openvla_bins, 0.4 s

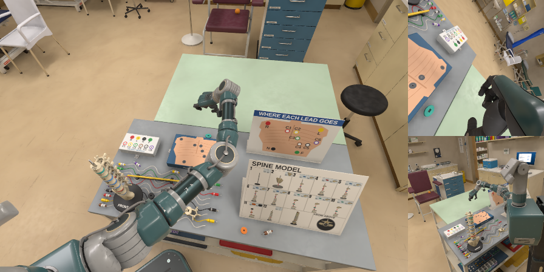R 15 -126 1033, 9 34 94, -97 -16 15, 30, tips 16 16 107, 16 78 107, 6 43 74, -10 41 66, -21 40 60. Base. Camera 969, -5 -58 -82

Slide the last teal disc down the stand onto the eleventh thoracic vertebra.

129 144 150 128 128 128 79 128 128 128 128 128 128 128 128 128 128 128 128 128 128 128 128 128 128
